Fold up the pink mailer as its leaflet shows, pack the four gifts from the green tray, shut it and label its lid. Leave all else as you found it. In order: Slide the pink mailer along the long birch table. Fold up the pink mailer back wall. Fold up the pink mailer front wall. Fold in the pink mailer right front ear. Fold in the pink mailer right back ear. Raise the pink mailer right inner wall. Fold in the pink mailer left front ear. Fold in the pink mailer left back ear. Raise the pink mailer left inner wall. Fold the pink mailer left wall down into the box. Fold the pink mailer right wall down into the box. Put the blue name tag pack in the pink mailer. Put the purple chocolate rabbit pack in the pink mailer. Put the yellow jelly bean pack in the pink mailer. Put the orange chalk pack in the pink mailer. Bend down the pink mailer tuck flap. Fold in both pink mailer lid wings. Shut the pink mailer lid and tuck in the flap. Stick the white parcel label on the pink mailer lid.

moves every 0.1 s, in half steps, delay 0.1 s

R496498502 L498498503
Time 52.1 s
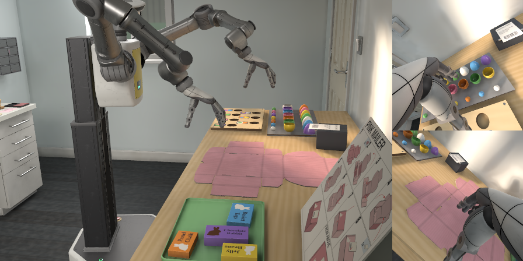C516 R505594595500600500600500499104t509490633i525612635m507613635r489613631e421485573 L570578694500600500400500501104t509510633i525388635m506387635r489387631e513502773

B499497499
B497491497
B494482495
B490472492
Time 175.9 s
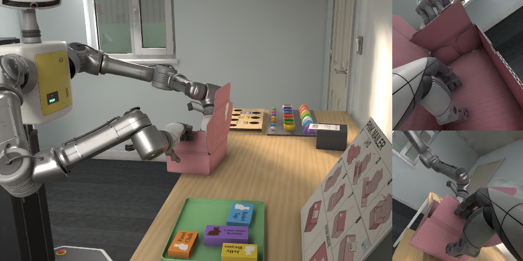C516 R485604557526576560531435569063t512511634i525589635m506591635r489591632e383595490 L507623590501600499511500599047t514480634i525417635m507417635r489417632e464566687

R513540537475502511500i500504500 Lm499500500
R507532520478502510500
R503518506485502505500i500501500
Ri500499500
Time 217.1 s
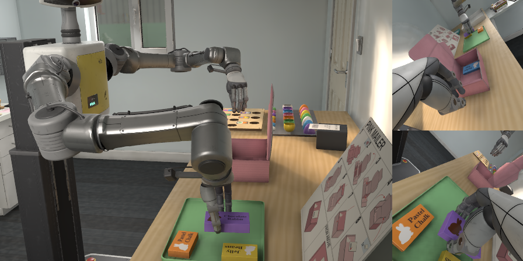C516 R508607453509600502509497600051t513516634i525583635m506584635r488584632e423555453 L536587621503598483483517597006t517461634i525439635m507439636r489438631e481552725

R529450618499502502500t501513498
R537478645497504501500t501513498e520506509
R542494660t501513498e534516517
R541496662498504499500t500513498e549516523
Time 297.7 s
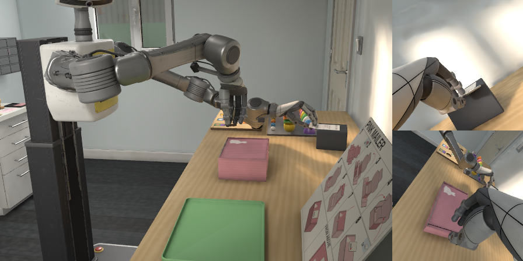C516 R524577539496600492543509590022t515532634i525569635m507570635r489570631e439534480 L612607628572564475439577521003t517460635i525441636m506440635r488443632e499583707

Lt501495500i500500499m500502500
Lt501496499i500504499m500501499r500502499
L498490499t501489496i499508498m500503498r500503499
L500478500t502484493i498511496m500505497r500504498e507484499
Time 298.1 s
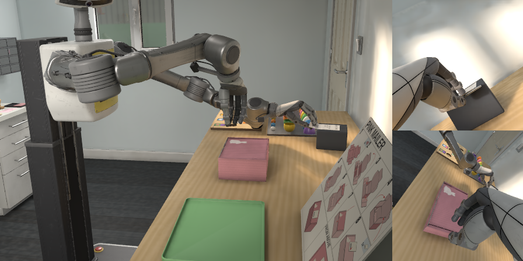C516 R524577539496600492543509590022t515532634i525569635m507570635r489570631e439534480 L612607628572564475439577521002t517459635i525441636m506440636r489443632e499583707

L500468500t502483493i498511495m500506497r500504498e511478501
L500462500t501484494i498510496r500504498e511476501
L500454500t501486495r500501499e511476501
L501450498t500487496e511472501
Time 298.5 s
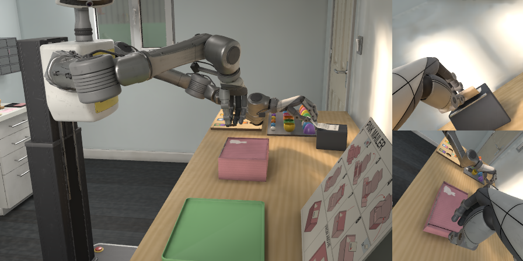C516 R524578538496600492544509590022t515532634i525569635m507570635r489570631e439534480 L613601628572564475439577521000t518455633i526443635m507442635r489447630e500579708

L500446500t500488496i497510496e511468504
L496442502t500488495e511464509
L486436504t500488495m499506498e508460518
L473434503t500488495e507456525
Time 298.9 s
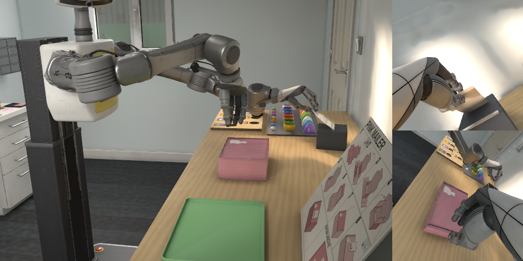C516 R524578538496600492543509590022t515532634i525569635m507570635r489570631e439534480 L613590628572564475439576521000t518455633i525443635m507442635r489447630e502572711

L449440485t500487495m499505498e504462521
L426454465500498500500t500487495e502474513
L406470442499496497500t500487495e506490494
L396486429501494498500t500487495e507504479
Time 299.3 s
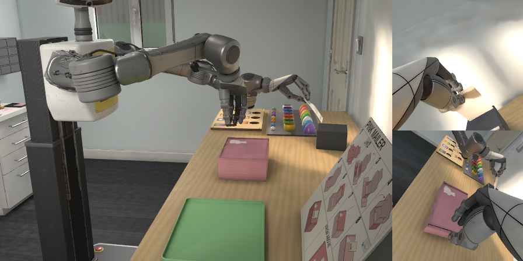C516 R524577539496600492544509590022t515532634i525569635m507570635r489570631e439534480 L602579624573564475439577521000t518455633i524444635m506443635r489447630e503564716

L392492422500494500500t500487495e509514464
L392492422500494500500t500487495e511518453
L390492423499494497500t500487495e512522442
L390492423499494497500t499487495e512526435
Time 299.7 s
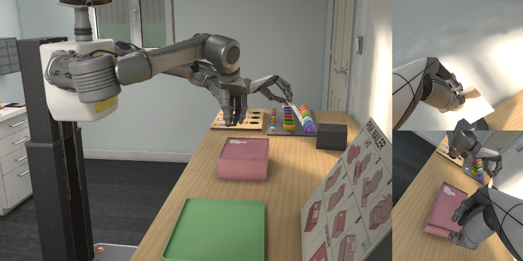C516 R524578538496600492543509590022t515532634i525569635m507570635r489570631e439534480 L581578608574563478439577518000t518455633i524444635m506443635r489447630e504566711

L391492421500494500500t499487495e511526424
L392492422500494500500t499487495e508530413
L393492425500494500500t499487495m500505497e504530408
L397492430499494497500t499487495e501528406
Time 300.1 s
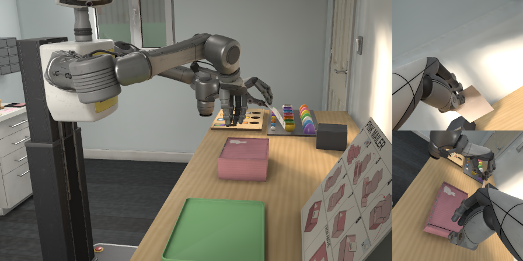C516 R524578538496600492543509590022t515532634i525569635m507570635r489570631e439534480 L556576591576563481439578515000t518455633i524444635m506443635r489447630e507572692

L419492444t499487495e497520420
L444496461500498500500t499487495e496514442
L470496480t498487495
Lt498487495
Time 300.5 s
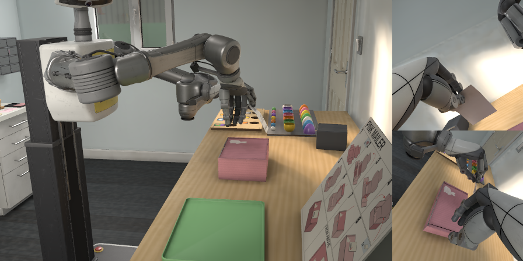C516 R524578538496600492543509590022t515532634i525569635m507570635r489570631e439534480 L544575582576562483439578514000t518455633i524444635m506443635r489447630e506575680

Lt498487495
Lt498487495
Lt498487495
Lt498488495
